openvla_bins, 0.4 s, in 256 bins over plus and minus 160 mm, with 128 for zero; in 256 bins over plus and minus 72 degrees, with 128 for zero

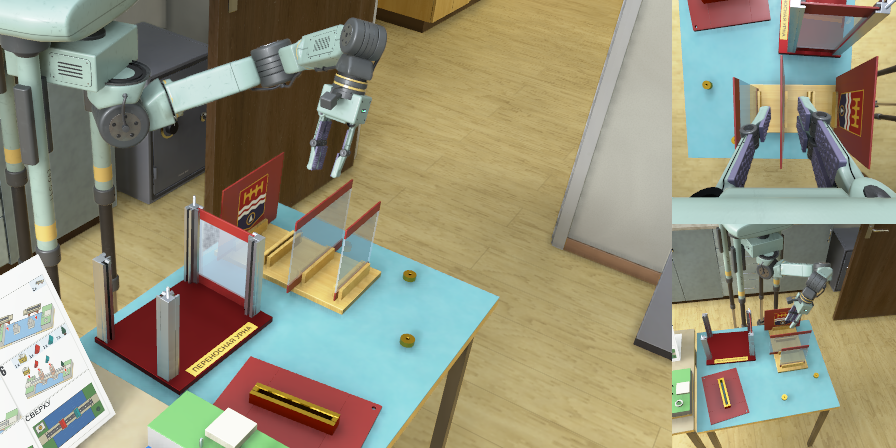R -17 -116 1588, -28 93 25, -85 -36 38, 34. Base. Camera 1795, 11 -83 -54

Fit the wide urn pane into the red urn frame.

128 134 132 128 128 128 72 128 128 128
